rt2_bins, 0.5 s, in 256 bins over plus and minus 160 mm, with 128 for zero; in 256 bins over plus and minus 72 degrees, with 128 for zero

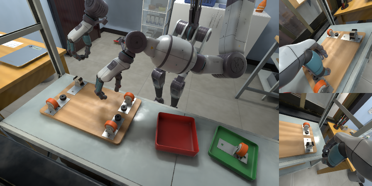R 685 -249 847, 1 0 -100, 95 -33 1, 18, tips 22 40 152, 34 79 154, 9 76 154. L 731 17 790, 1 0 -100, -98 20 -1, 47, tips 21 -24 153, 33 -92 155, 9 -92 154. Base. Camera 1033 414 1253, -58 -43 -69, -65 76 7

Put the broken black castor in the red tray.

0 51 83 128 128 128 127 248 128 126 129 128 130 129 128 130 129 140 74 169 128 128 146 152 128 128 128 128 128 128 128 128 128 128 128 128
